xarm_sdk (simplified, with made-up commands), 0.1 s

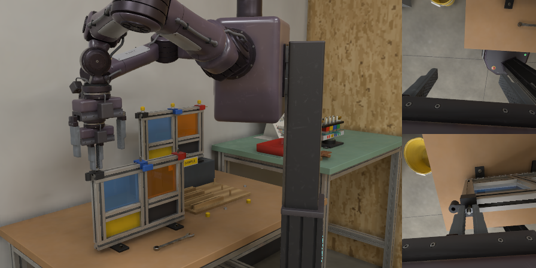R 511 73 1001, 0 0 -100, -49 -87 0, 12. L 362 306 1115, 0 0 -100, -50 -87 0, 110. Base. Camera -164 1223 1344, 28 -94 -19, -96 -28 -1
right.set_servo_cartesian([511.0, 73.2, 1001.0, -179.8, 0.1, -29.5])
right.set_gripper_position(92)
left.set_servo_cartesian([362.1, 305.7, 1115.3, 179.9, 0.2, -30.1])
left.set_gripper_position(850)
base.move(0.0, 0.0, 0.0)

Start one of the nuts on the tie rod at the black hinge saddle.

right.set_servo_cartesian([511.4, 72.6, 998.1, -179.9, 0.1, -58.5])
right.set_gripper_position(3)
left.set_servo_cartesian([362.7, 305.8, 1115.4, 179.9, 0.3, -30.1])
